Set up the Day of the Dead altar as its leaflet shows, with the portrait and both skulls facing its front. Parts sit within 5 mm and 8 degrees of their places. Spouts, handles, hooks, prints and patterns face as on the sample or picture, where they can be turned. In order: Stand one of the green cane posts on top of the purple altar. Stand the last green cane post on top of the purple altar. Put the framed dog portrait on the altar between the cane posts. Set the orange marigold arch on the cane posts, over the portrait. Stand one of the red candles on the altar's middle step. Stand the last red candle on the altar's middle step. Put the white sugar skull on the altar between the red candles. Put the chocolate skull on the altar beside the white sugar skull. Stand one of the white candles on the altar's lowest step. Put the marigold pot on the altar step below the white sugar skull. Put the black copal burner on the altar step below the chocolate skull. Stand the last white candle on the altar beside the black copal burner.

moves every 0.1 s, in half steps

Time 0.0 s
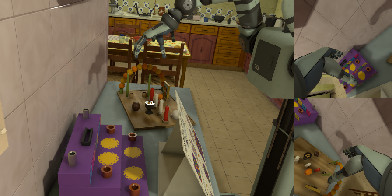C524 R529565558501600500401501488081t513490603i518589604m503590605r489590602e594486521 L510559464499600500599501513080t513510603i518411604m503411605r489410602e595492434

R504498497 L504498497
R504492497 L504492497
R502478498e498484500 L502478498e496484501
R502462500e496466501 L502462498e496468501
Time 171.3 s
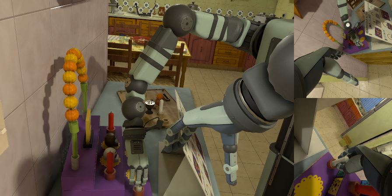C524 R507630388500600499519499402012t512528604i520554606m503550605r489547603e528524436 L528560323500600500566500425080t513510603i518411604m503411605r489410602e610491320

Rt500500499m500502500r500502500
R504494503t500499500i500501500r500502500
R504480503t500495500i500504500m500506500r500506500
R502464502t500490501i499509499m500511500r500507499
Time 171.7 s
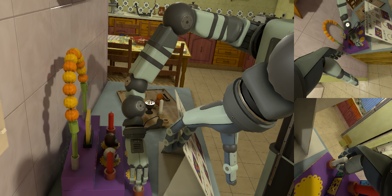C524 R507628388500600500519500402016t512526603i520556606m503553605r489549602e529522436 L528560324500600500566500425080t513510603i518411604m503411605r489410602e610491320

R502446502t500488501i498511500m501513500r500516500
R503434507500502500500t500487501i498511500m500512500
R506440525500506500500t500488500i498511500m500511500r500516500
R510458548500512500500t500488500i499511500m500511500r500512500
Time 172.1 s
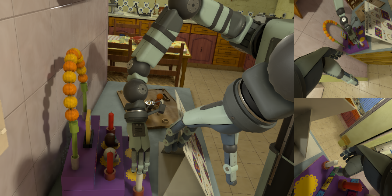C524 R508616391500600500517500401044t512512604i518569606m503568605r489565602e531510438 L528560323500600500566500425080t513510603i518411604m503411605r489410602e610491320

R512476575500518500500t501488500i499511500m500511500r500514500
R514486598500524500500t501488500i500511500m500511500r500513500
R517492606500526500500t500491500m500508500r500510500
R517496606500526500500
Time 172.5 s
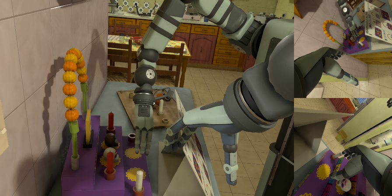C524 R511612410500600500499500400071t513498604i518582606m503581605r489581603e532501447 L528560324500600500566500425080t513510603i518411604m503411605r489410602e610491320

R515500606500528500500
R517502604500528500500t500499500
R517504604500526498500
R515504604500526498500
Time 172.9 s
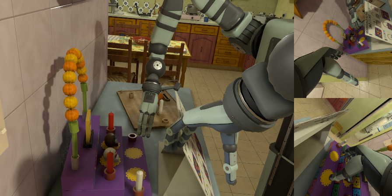C524 R514612433500600500478500402075t512496604i518583605m503583605r489583603e531498462 L528560324500600500566500425080t513510603i518411604m503411605r489410602e610491320

R517504604500528500500
R517506604500528500500
R517506602500526500500e501510569
R517508604500526500500e505512570
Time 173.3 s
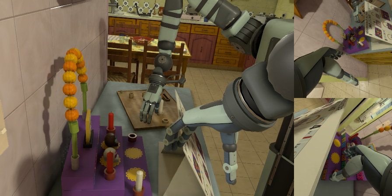C524 R517613456500600500458500409075t512495604i518583605m503583605r489583603e531499479 L528560324500600500566500425080t513510603i518411604m503411605r489410602e610491320

R515508604500528500500e510514573
R515508604500528500500
R517508604500528500500
R517510604500528500500
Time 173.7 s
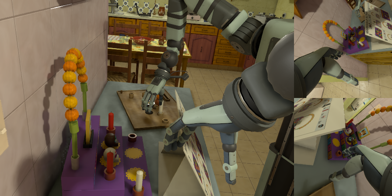C524 R521615480500600500439500421075t512495604i518583605m503583605r489583603e534502496 L528560324500600500566500425080t513510603i518411604m503411605r489410602e610491320

R515510602500526500500
R515510602500526500500
R515512602502528500500
R515512602502528500500
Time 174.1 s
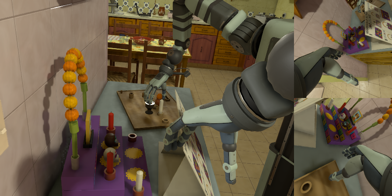C524 R524618503500600500424500435075t512495604i518583605m503583605r489583603e539507509 L528560324500600500566500425080t513510603i518411604m503411605r489410602e610491320

R517512602500528500500
R517514604500528500500
R515516602500526500500
R515516602500528500500
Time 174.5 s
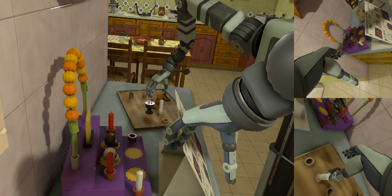C524 R527621526501600499412500452075t512495604i518583605m503583605r489583603e545514519 L528560324500600500566500425080t513510603i518411604m503411605r489410602e610491320

R516516600502528502500
R518518600502526502500
R517522594500526500500
R514524584500524500500
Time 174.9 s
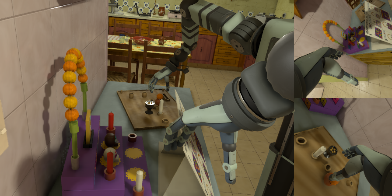C524 R531625548500600499404500471075t512495604i518583605m503583605r489583603e552523528 L528560324500600500566500425080t513510603i518411604m503411605r489410602e610491320

R510524562502518500500
R506520536502510500500
R504510515
hold
